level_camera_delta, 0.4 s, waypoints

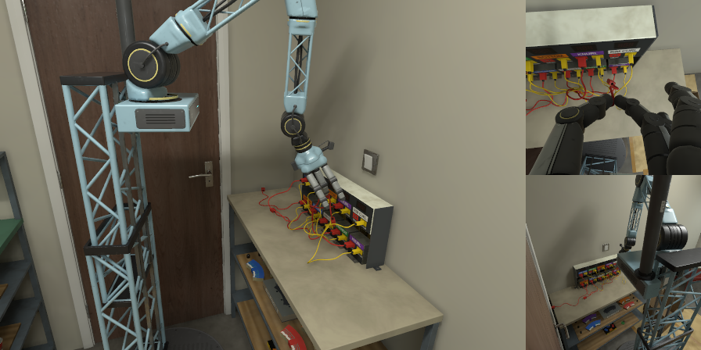R 227 443 1088, 45 89 8, 19 -1 -98, 0, tips 0 -13 177, 30 94 176, 0 11 179, -30 94 176. Base. Camera 737, 1 34 94, 100 -2 0

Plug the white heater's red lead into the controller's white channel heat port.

R366542516500500500499t500513494i500500500m500482492r500500500
